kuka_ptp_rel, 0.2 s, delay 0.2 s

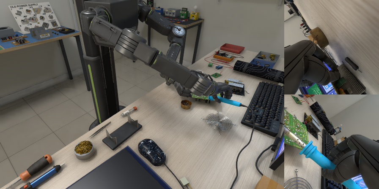R joints 87 27 -124 49 13 32 63, 706 -138 99, 40 25 -88, 31 87 39, 16, tips 13 23 104, 18 51 105, 3 51 105, -11 50 103, -23 47 92. L joints 65 11 -110 88 -15 -59 19, 568 -60 28, 91 28 -31, -24 96 17, 1, tips 13 -29 105, 13 -47 106, 6 -37 56, -9 -35 50, -18 -34 46. Torso joints 670. Base. Camera 689 -849 553, -39 72 -57, 88 48 -1

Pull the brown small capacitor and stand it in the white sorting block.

R: GRIP(0.6)
L: PTP_REL {A1 0.03, A2 -0.07, A3 0.00, A4 -0.12, A5 0.24, A6 0.00, A7 -0.16}
L: GRIP(0.0)
